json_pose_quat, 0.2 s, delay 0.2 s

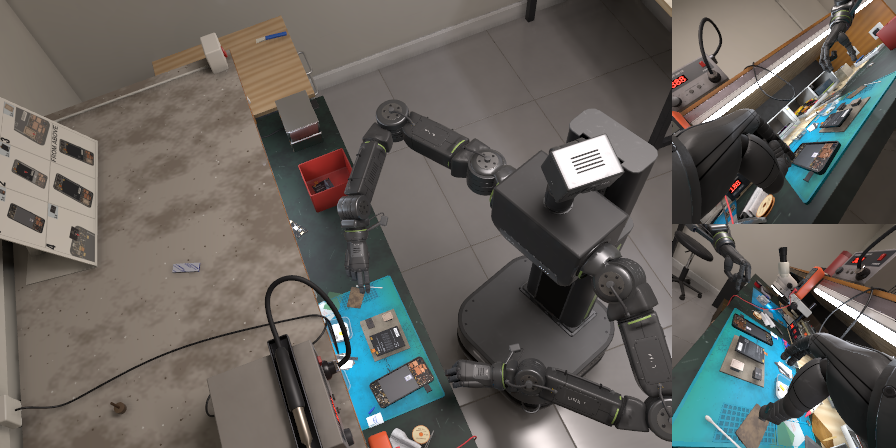R 470 -253 114, 20 25 -95, 59 75 32, 65, tips 13 1 104, 20 78 105, 5 78 105, -8 34 55, -18 33 50. L 467 79 82, 42 -45 -79, -54 57 -62, 0, tips 18 -37 68, 15 -38 104, 5 -37 63, -8 -34 56, -19 -32 50. Base. Camera 790 431 1657, -20 -48 -85, -78 61 -16
{"right": {"position": [0.470, -0.253, 0.114], "rotation": [0.055, 0.323, 0.933, 0.152], "gripper": 0.065, "thumb": [0.013, 0.001, 0.104], "index": [0.020, 0.078, 0.105], "middle": [0.005, 0.078, 0.105], "ring": [-0.008, 0.034, 0.055], "little": [-0.018, 0.033, 0.050]}, "left": {"position": [0.467, 0.079, 0.082], "rotation": [0.121, -0.352, 0.878, -0.303], "gripper": 0.000, "thumb": [0.018, -0.037, 0.068], "index": [0.015, -0.038, 0.104], "middle": [0.005, -0.037, 0.063], "ring": [-0.008, -0.034, 0.056], "little": [-0.019, -0.032, 0.050]}, "base": [0.000, 0.000, 0.000]}

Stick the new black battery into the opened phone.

{"right": {"position": [0.504, -0.152, 0.078], "rotation": [0.019, 0.220, 0.974, 0.050], "thumb": [0.013, 0.000, 0.105], "ring": [-0.008, 0.034, 0.056], "little": [-0.018, 0.033, 0.051]}, "left": {"position": [0.467, 0.080, 0.082], "rotation": [0.120, -0.351, 0.877, -0.303]}}
